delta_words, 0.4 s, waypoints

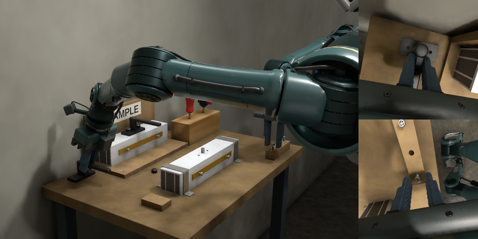R 272 448 1248, 0 100 -1, 82 0 -57, 24. L -240 459 1102, -31 93 20, 54 0 84, 13. Base. Camera 497, 0 29 96, 100 0 0

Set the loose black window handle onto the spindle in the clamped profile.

L right 37 up 36 near 12 close 13 B500500500
